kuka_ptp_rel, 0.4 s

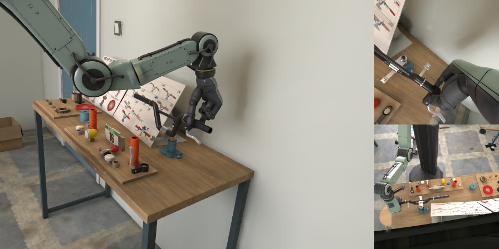R joints -15 32 83 3 -103 -19, 639 163 193, -33 -25 -91, 76 50 -41, 13, tips 20 34 149, 21 77 149, 8 54 76, -14 51 67. Torso joints 754. Base. Camera 459 -720 498, 16 93 -33, 99 -13 11

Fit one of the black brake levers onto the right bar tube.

PTP_REL {A1 -2.65, A2 9.54, A3 -18.76, A4 -4.81, A5 -5.02, A6 1.15}
GRIP(0.0)
SET_index({index_x 0.1, index_y 0.2, index_z 0.9})
